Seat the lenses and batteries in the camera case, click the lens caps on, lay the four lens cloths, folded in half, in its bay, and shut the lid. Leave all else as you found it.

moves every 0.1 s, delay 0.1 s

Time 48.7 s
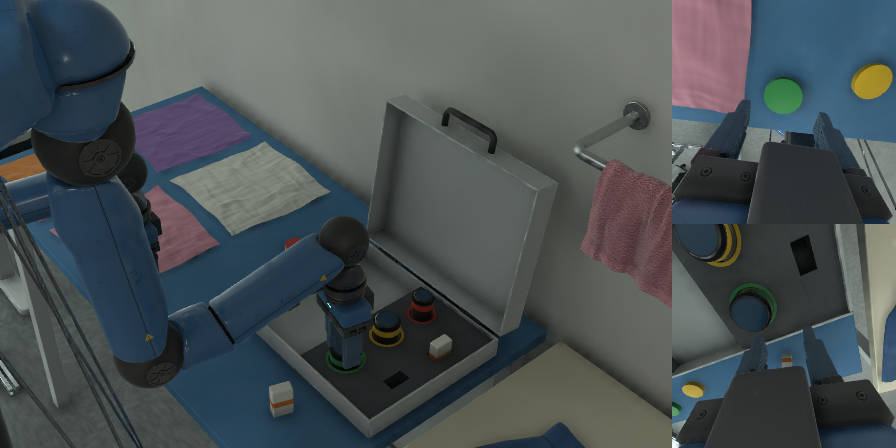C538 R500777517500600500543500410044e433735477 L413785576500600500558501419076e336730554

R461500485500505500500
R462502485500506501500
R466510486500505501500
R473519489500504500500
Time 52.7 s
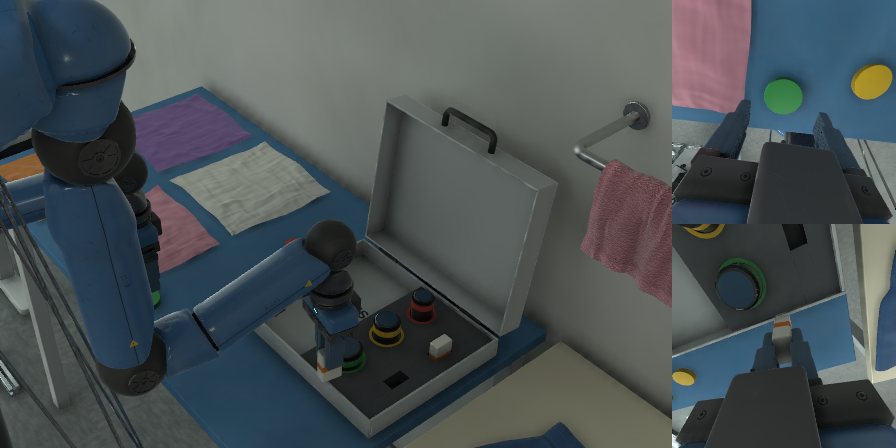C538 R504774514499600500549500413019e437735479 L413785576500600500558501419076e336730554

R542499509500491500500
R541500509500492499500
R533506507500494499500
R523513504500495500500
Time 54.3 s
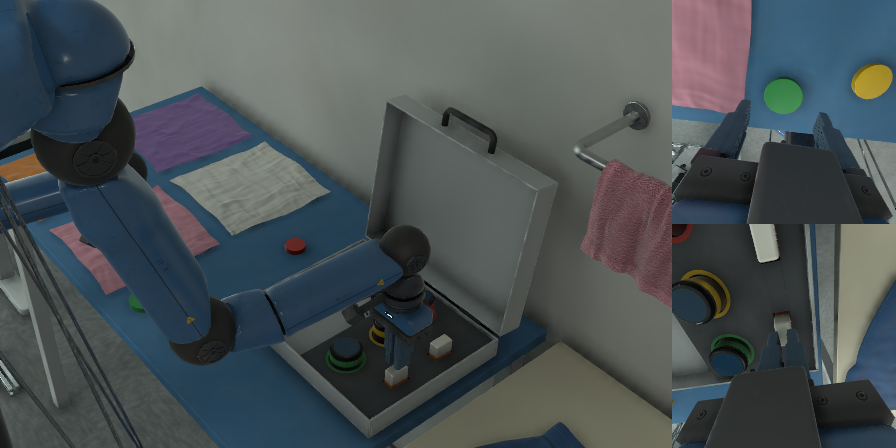C538 R526781519500600500563500422003e454731486 L413785576500600500558501419076e336730554

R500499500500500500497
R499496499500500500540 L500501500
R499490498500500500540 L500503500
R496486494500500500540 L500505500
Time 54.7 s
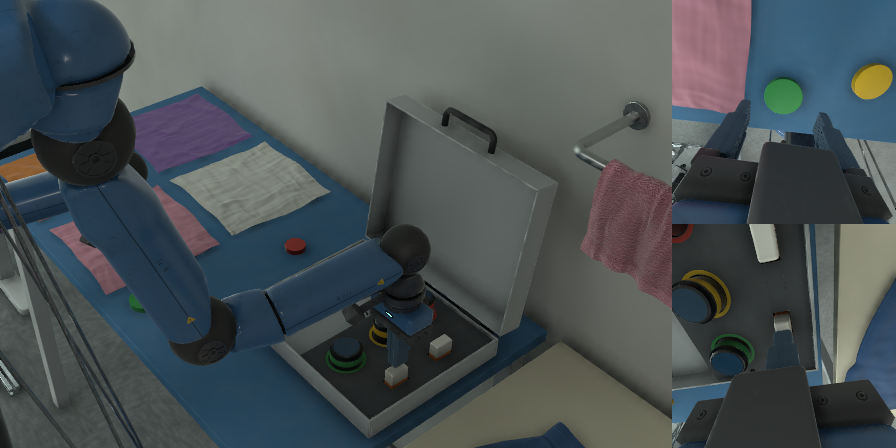C538 R526780518500600500563500422000e454731486 L413786576500600500558501419076e336730554

R492485487501501500540 L500506500
R487488477501501500540 L499508500
R481494468500501500540 L499511499
R478499463499502500532 L500513499
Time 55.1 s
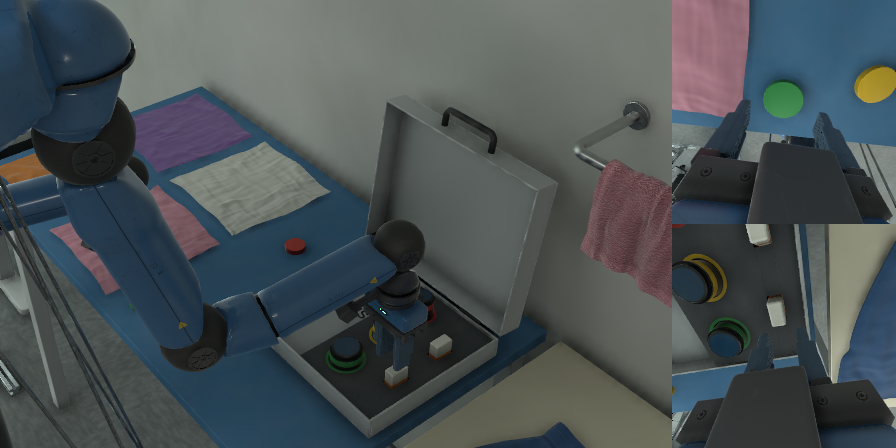C538 R522774511500600501562500422040e447734482 L413789576500600500558501419076e336730554

R478500462499502500500 L500513500
R478500462500502500500 L500512500
R478500462 L500512500
R479500464500501500500 L500512500
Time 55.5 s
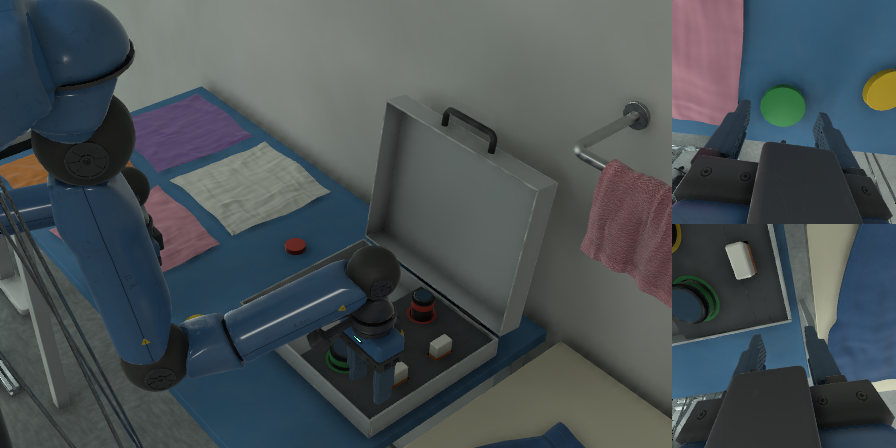C538 R512774494500600501560500420063e434735476 L413795576500600500558501419076e336730554

R482500469499501500500 L500510500
R486500476499501500500 L500508500
R490500482 L500506500
R493500488499501501500 L500504500
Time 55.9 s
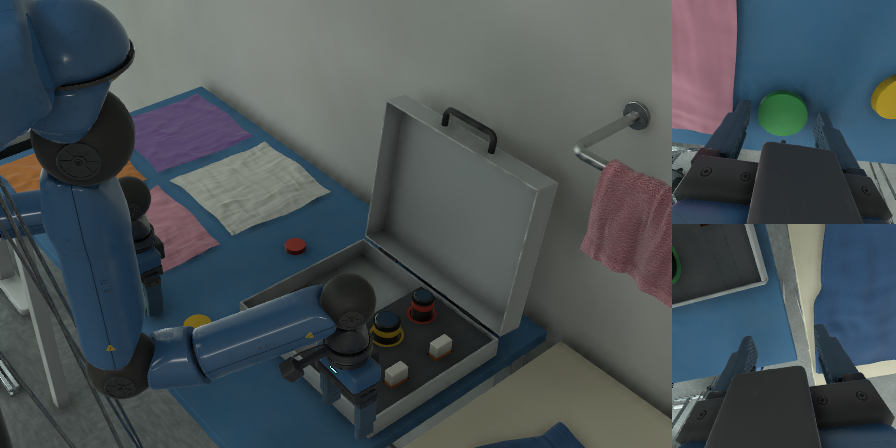C538 R504774482501600501559500419070e426735475 L413800576500600500558501419076e337730554

R497500495
R500500499500500500500
hold
R500500500
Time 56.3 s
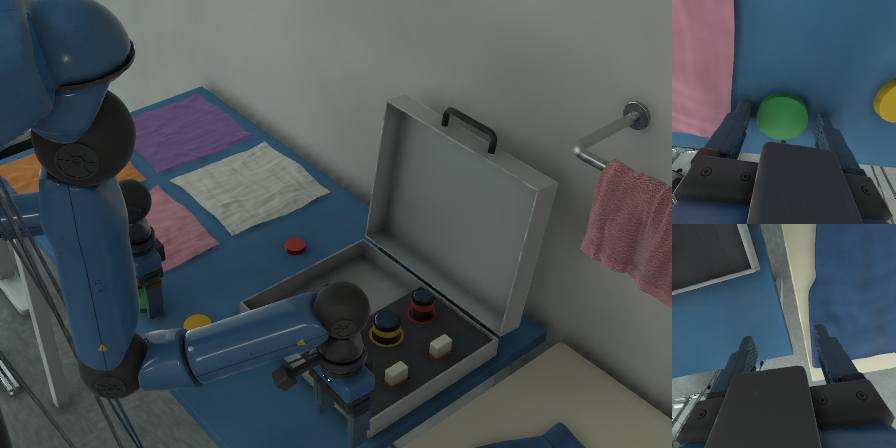C538 R503774479500600500558500419070e426735475 L413800576500600500558501419076e337730554

L500499500499500500460
L500499500499500500460
L500500500500500500460
hold
L500500500500500500460
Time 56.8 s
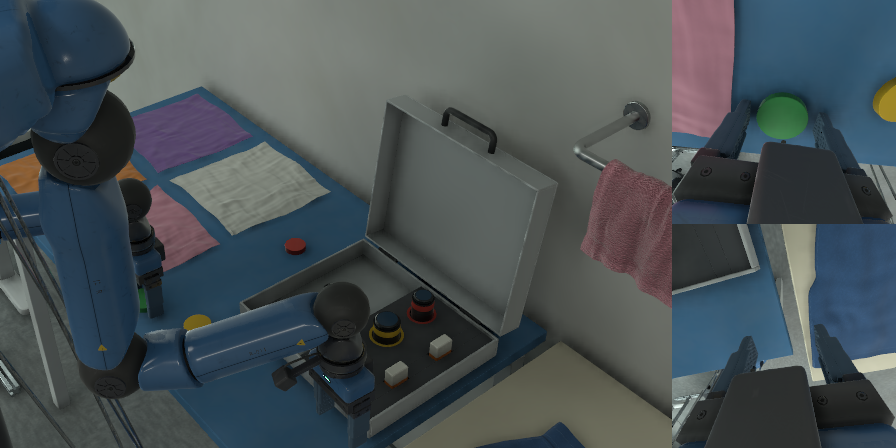C538 R503774479500600500558500419070e425735475 L413800576500600500558500419065e337730554

L500500500500500500460
L500500500500500500490
L500500500500500500490
L500500500500500500490
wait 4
L500493500
L500486500
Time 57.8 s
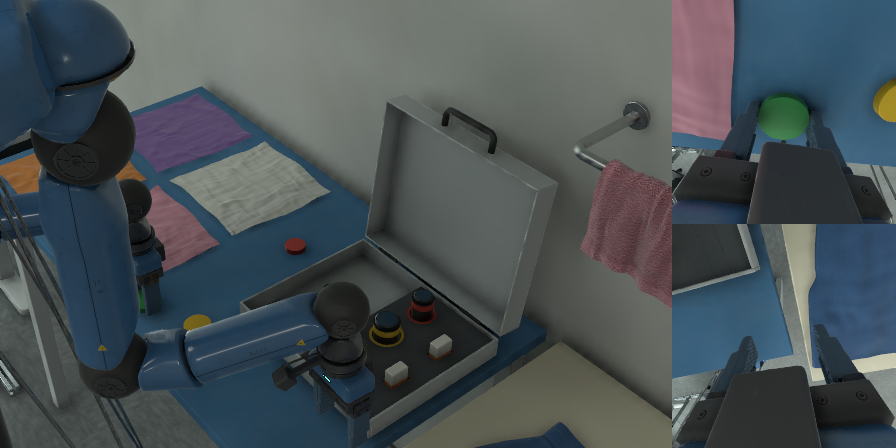C538 R503774479500600500558500419070e426735475 L413800576500600500558500419057e337730554

L500479500
L501473500
L505468497
L512468494500500500500
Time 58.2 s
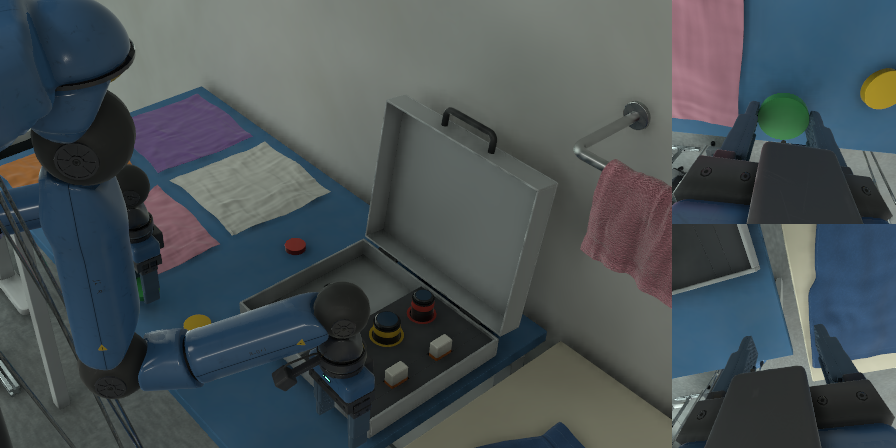C538 R503774479500600500558500419070e426735475 L413789576500600500558500419057e337730555

L524478489
L533489484500500500500
L538496483
L538498483
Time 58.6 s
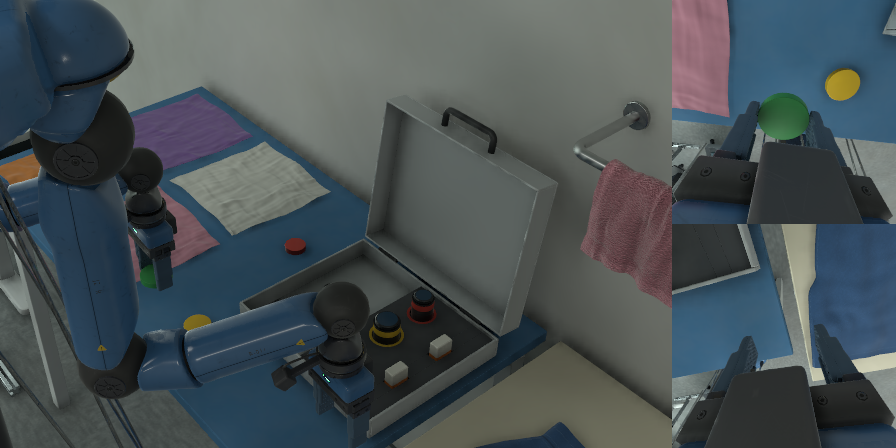C538 R503774479500600500558500419070e426735475 L425781570500600501558501419057e348734561

L538498482
L537498482
L537498482
L538498482
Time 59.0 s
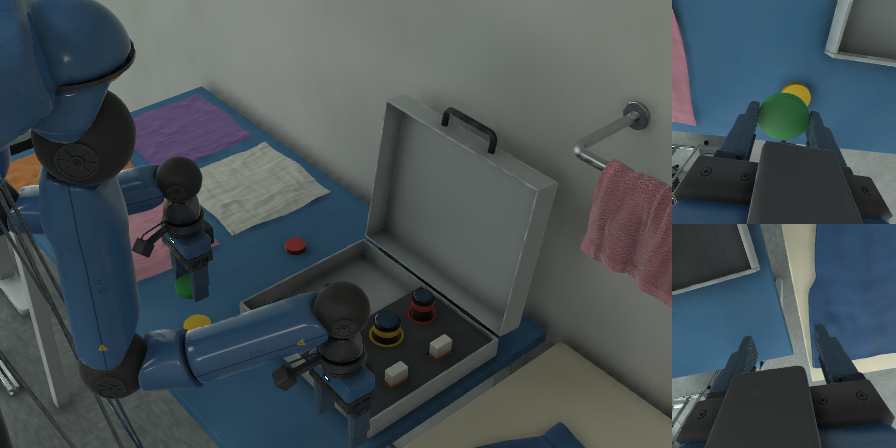C538 R503774479500600500558500419070e426735475 L442781562500600501558501419057e365736563

L538498483
L537498483
L537498482
L537498482
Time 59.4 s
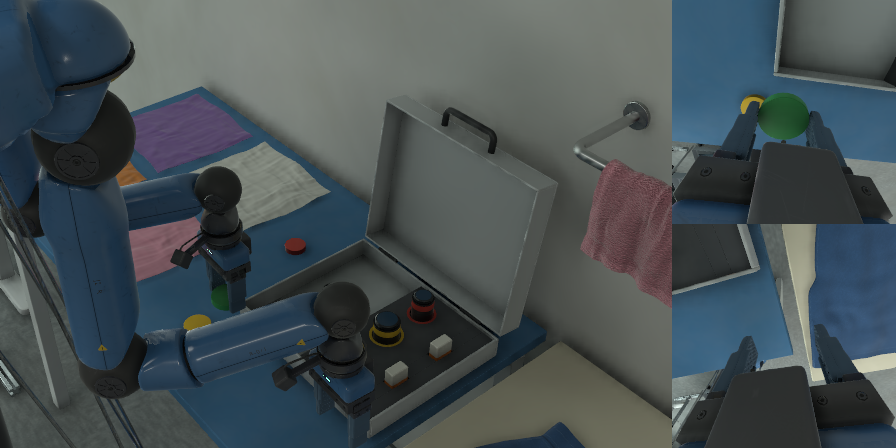C538 R503774479500600500558500419070e426735475 L458780554500600500558500419057e382734561

L538498483
L538498483
L537498482
L537498482
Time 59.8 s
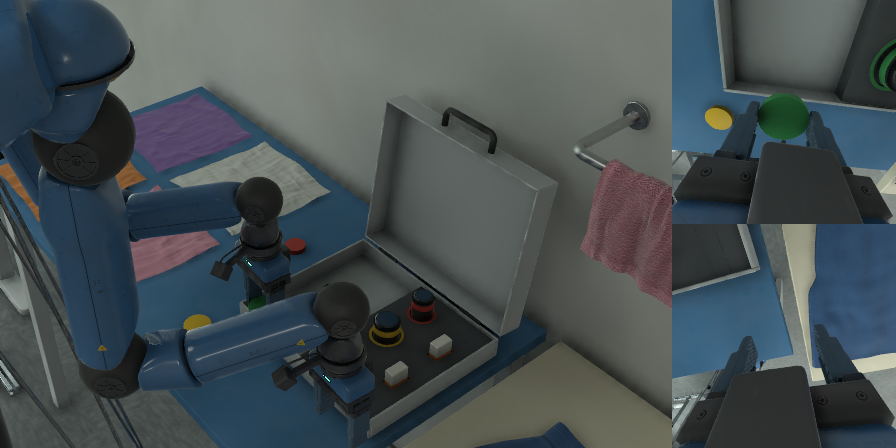C538 R503774479500600500558500419070e425735475 L475779546500600500558500419057e399730558

L537497482
L538497483
L538498483
L536499483
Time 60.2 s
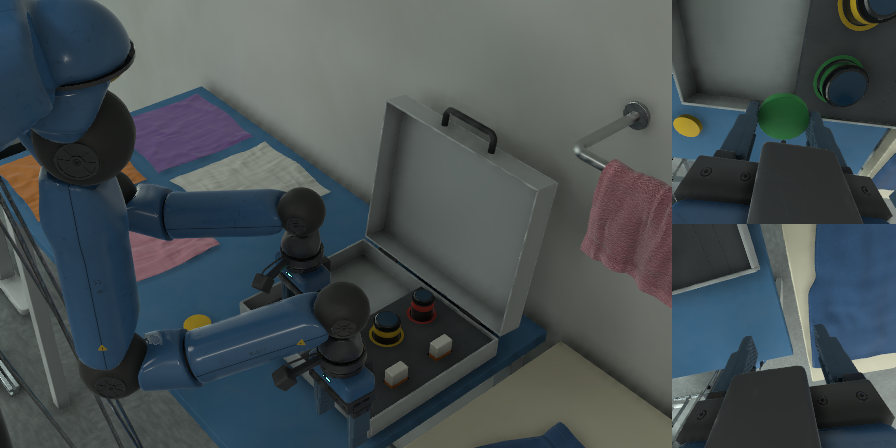C538 R503774479500600500558500419070e425735475 L492779538500600500558501419057e416720553

L531502485
L525506488
L515510493
L506511497
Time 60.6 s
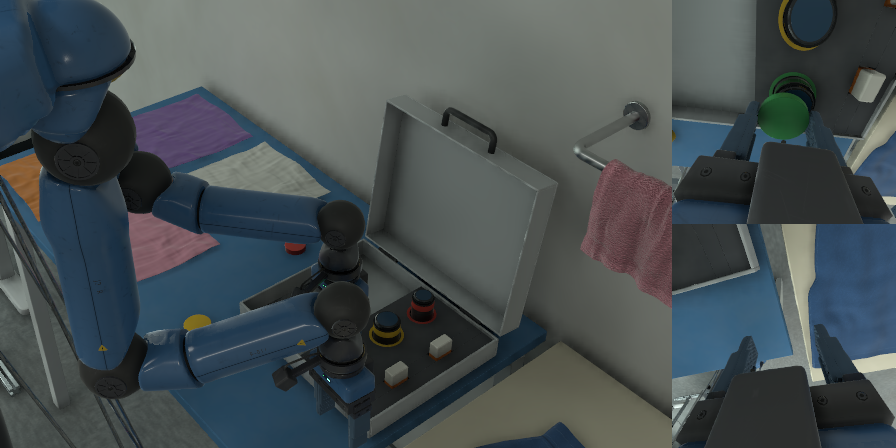C538 R503774479500600500558500419070e426735475 L505781531500600500558500419057e428710549

L502507499
L500502500
hold
hold
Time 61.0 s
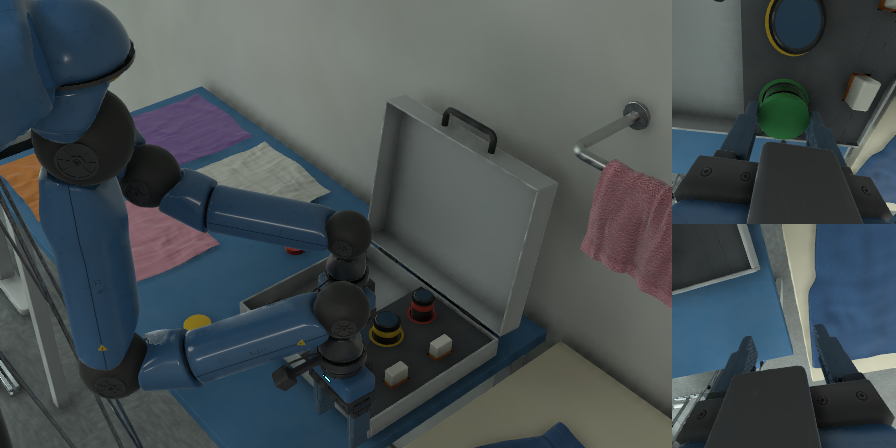C538 R503774479500600500558500419070e426735475 L506783531500600500558500419057e429710549

L500500500
L500501500
L500502500
L499503500
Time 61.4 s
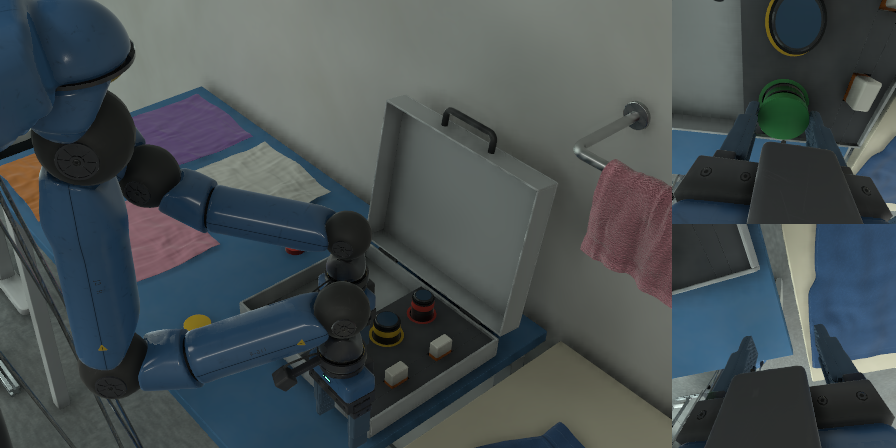C538 R503774479500600500558500419070e426735475 L506784531500600500558500419057e429709549

L499504500
L500505500
L500505500
L500507500
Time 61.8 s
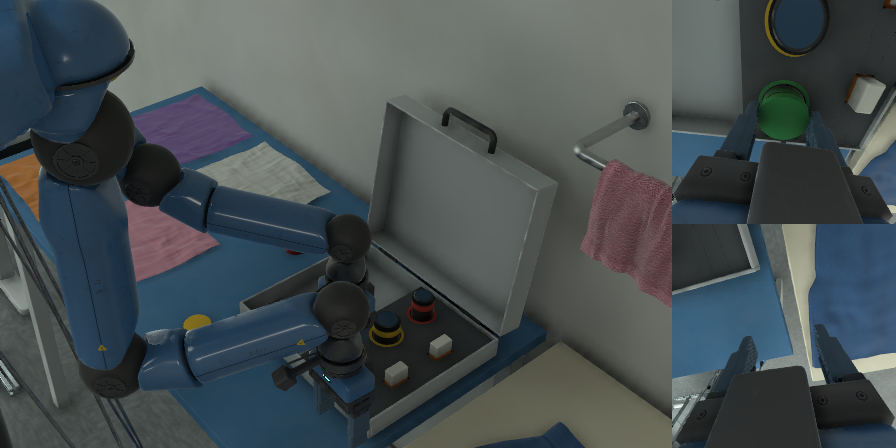C538 R503774479500600500558500419070e426735475 L505785531500600500558500419057e430709548

L500509500
L500510500
L500511500
L500511500
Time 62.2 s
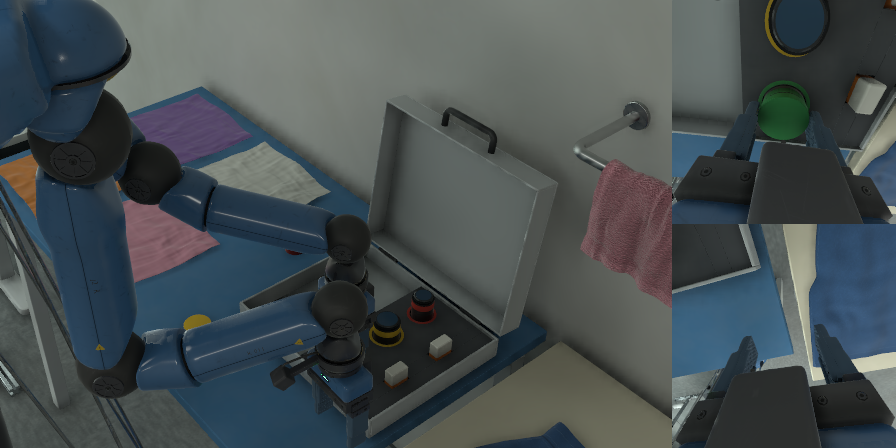C538 R502774479500600500558500419070e425735475 L506785531500600501558500419057e430708548

hold
hold
L499510501
L499508501
L499506501
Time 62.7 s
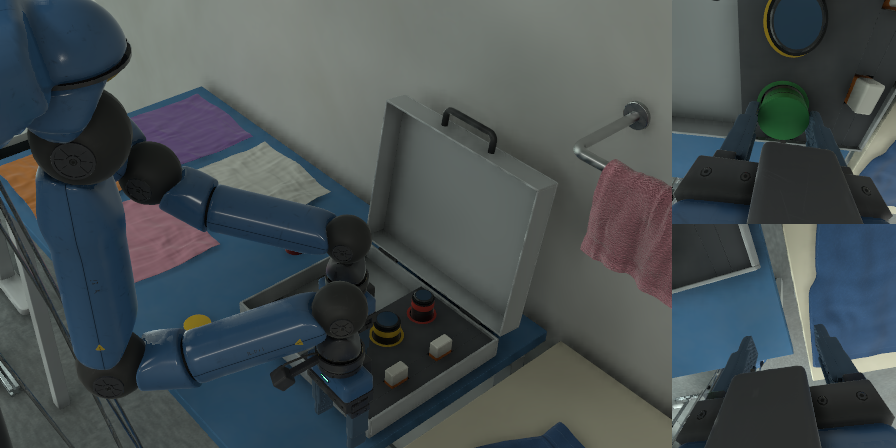C538 R502774479500600500558500419070e425735475 L506785531501600500558500419057e430708548

L499503500
L499500500
L499497500
L499495500
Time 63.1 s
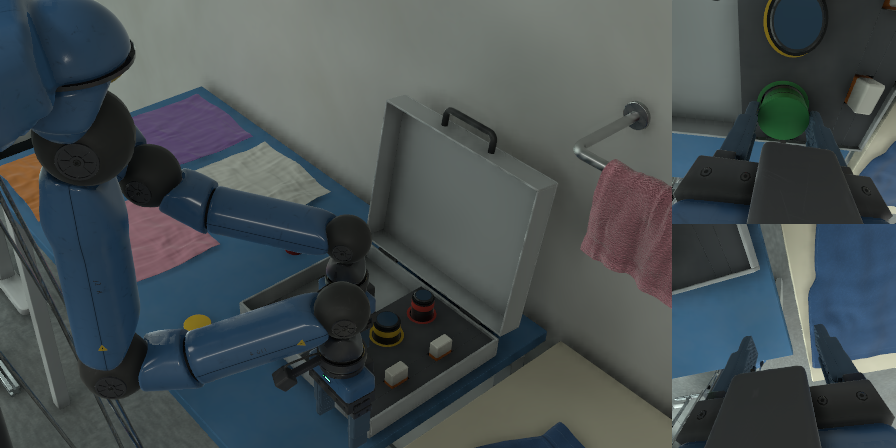C538 R503774479500600500558500419070e426736475 L506785531500600500558500419057e429710548

L500494500
hold
hold
hold
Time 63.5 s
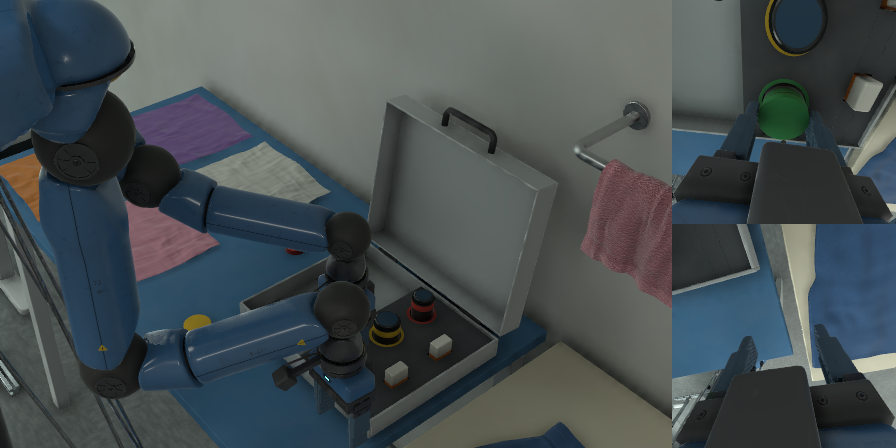C538 R503774479500600500558500419070e426735475 L505784531500600500558500419057e429710549

L500501500
L500502500
L500503500
L500503500
hold
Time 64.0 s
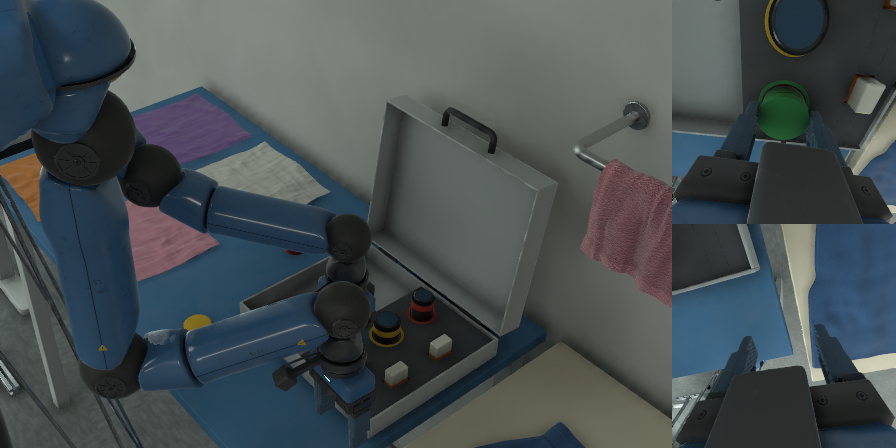C538 R503774479500600500558500419070e426735475 L506785531500600500558500419057e429709548

hold
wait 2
L499501500500500500519
hold
hold
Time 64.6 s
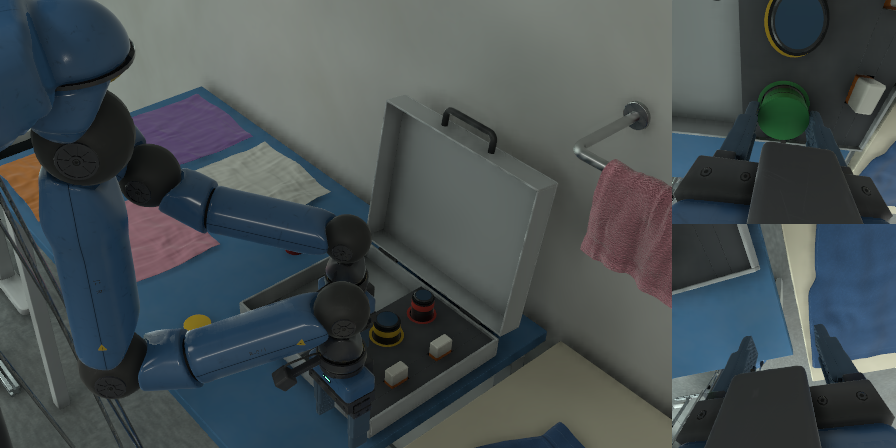C538 R503774479500600500558500419070e426735475 L506785531501600500558500419057e429709548

hold
hold
hold
hold
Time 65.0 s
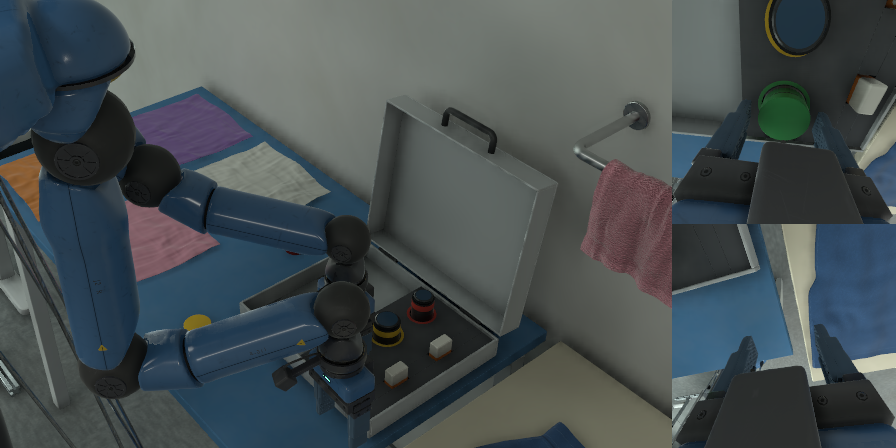C538 R503774479500600500558500419070e426735475 L505786531500600500558500419076e429709548

L500499500
hold
L500499500
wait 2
L500492500500500500484
L499484501
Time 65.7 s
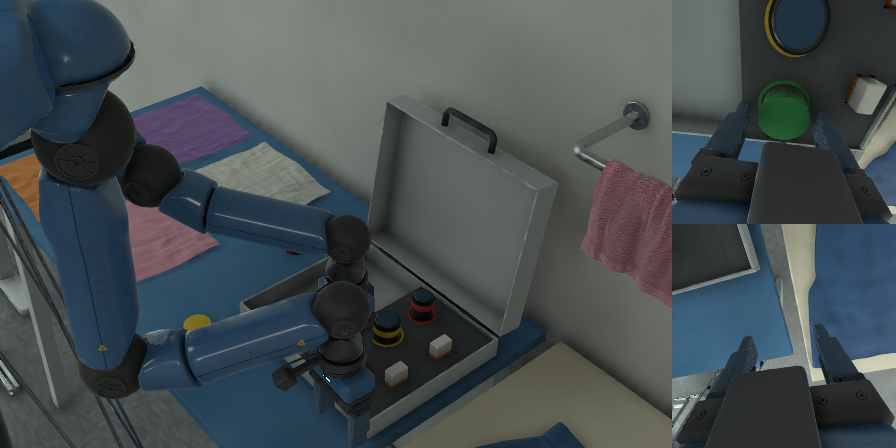C538 R503774479500600500558500419070e426735475 L505784531500600500558500419076e429710549

L495478505500498500500
L488477510500496501500
L478482518500494501500
L469490527500491500500
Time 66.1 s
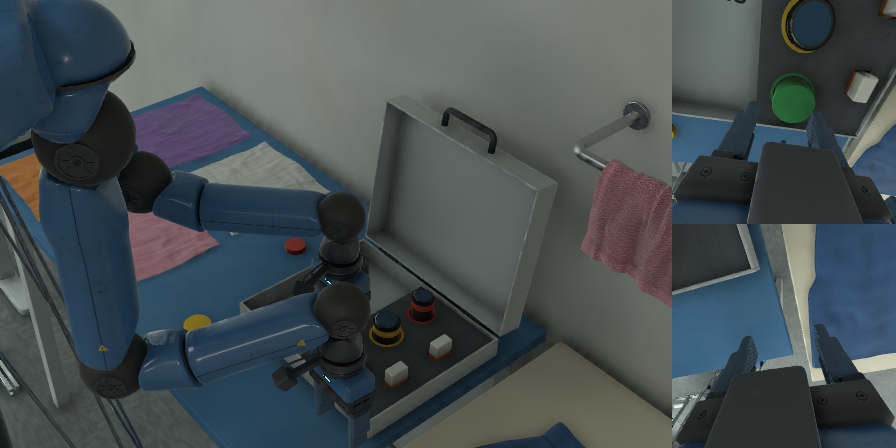C538 R503774479500600500558500419070e426735475 L500775535500600500562500422060e422716552

L464496531500489500500
L463499532500489501500
L463500532500489501500
R499500501 L464500531500489500500
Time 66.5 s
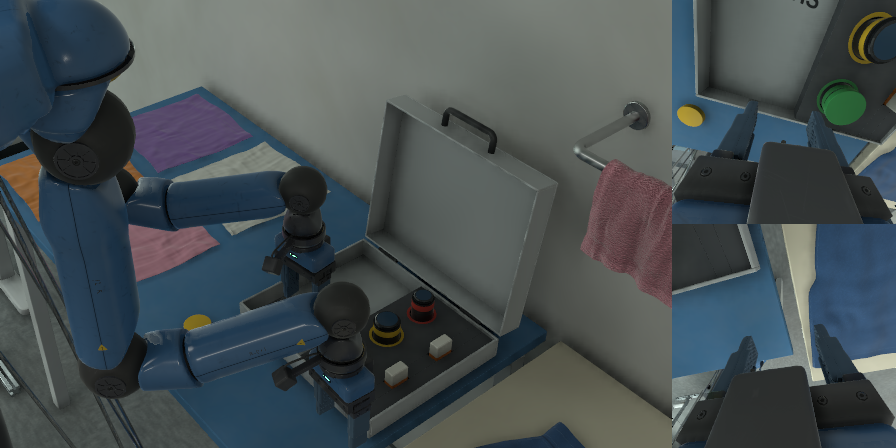C538 R503774479500600500558500419070e426735475 L485773550500600500575500433060e406727559

R496500505 L464500531500489500500
R491501510 L464500531500489501500
R486502516 L464500531500490501500
R482503521 L464499531501490501500
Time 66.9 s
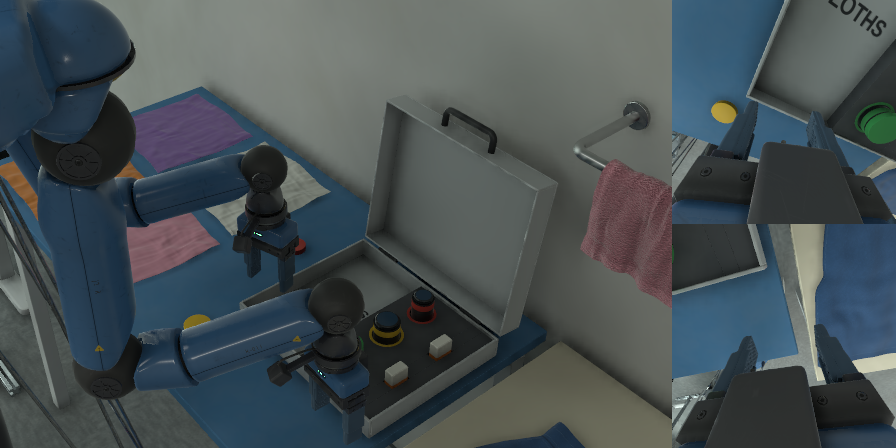C538 R499775484500600500558500419070e422735474 L469773564500600499585499447060e391732563

R478503526 L464499532501488501500
R475504530 L465500531500487500500
R473504533 L467500530500486500500
R473504533 L470500529501485501500
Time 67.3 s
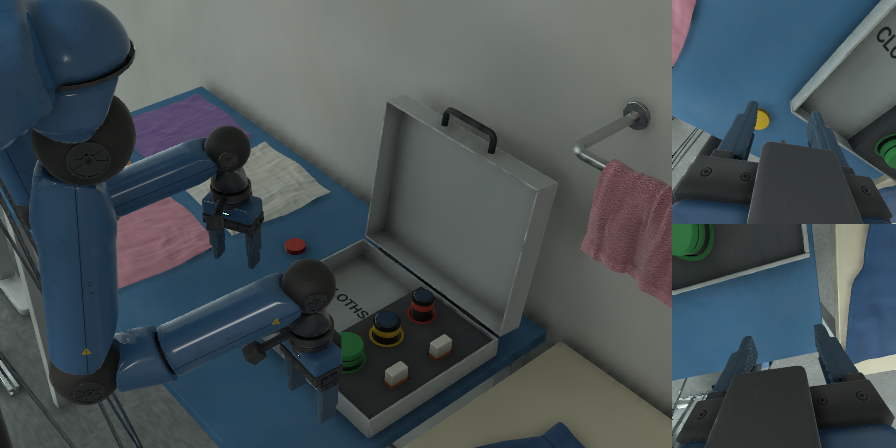C538 R489776497500600500558499419070e415734470 L454773578500600499593499464060e377735565

R473504532 L472500529501484501500
R473504532 L473500528500483500500
R473504533 L473500527500483500500
R473504533 L473500527501484500500
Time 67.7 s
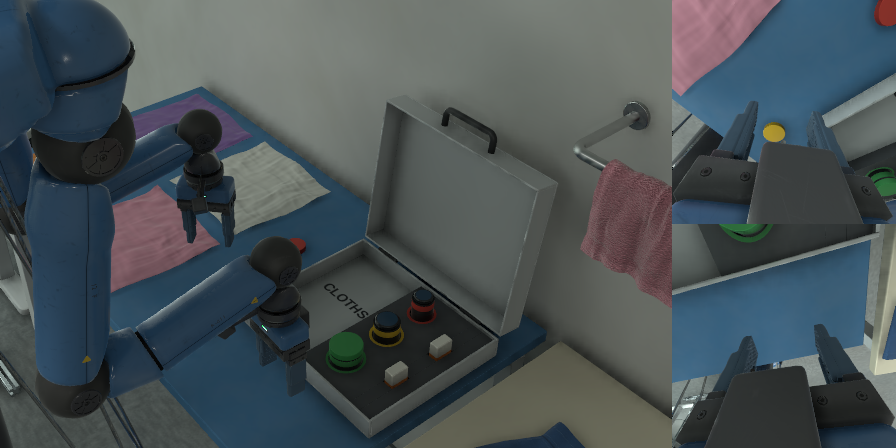C538 R477778512501600500558499419070e415734463 L441773591500600499599499489060e369735564

R473504533 L473500528501484501500
R473504533 L473500528500484501500
R473504533 L473500527500484500500
R474504534 L473500527501483500500
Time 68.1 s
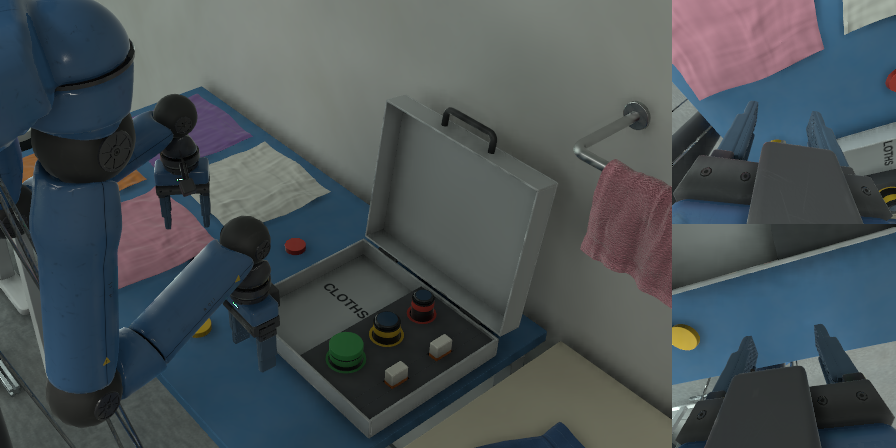C538 R465780526501600500558499419070e420734461 L429773603500600499599500514060e365735561

R474504534 L473500528501483501500
R473504533 L474500528500484501500
R473503533 L474500527500484500500
R473503534 L474500527501484500500
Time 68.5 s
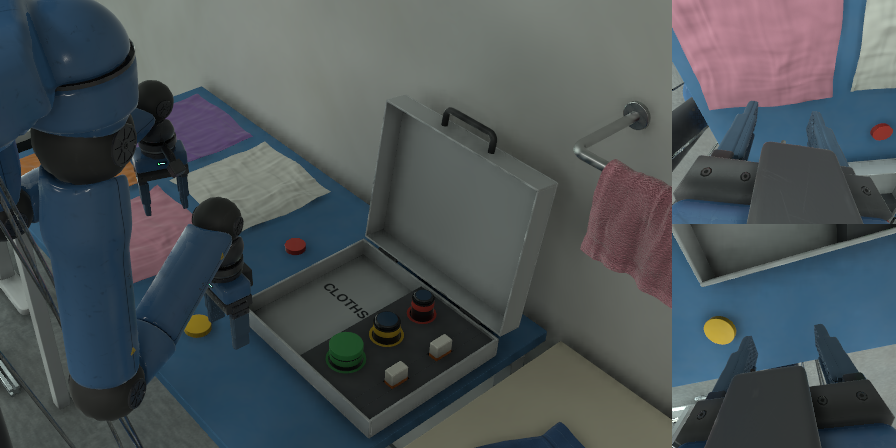C538 R453782541501600500558499419070e426735467 L418773616500600499592500539060e364735560

R473504534500500501500 L476500524501486501500
R474507532 L481500520500489501500
R478516528 L486499515500491500500
R482524523 L489499510500493500500
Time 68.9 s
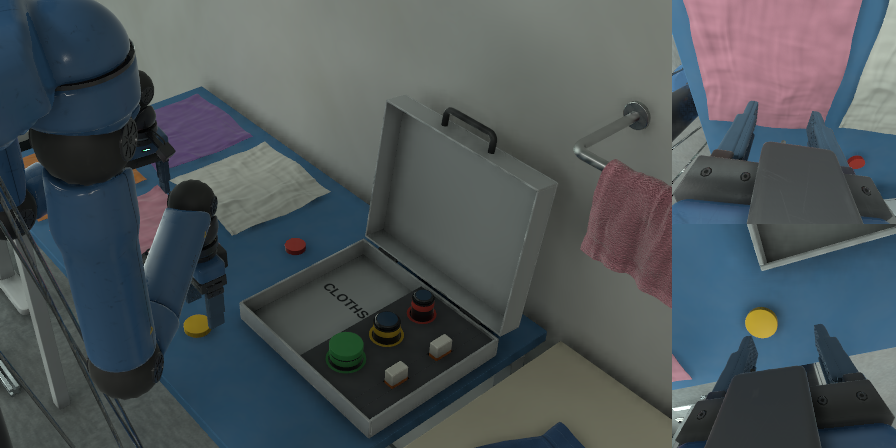C538 R442786555500600499558499419070e430736477 L409773625500600499583500556060e366736561

R489528513 L494500505
R496527505
R500522501
R500516500
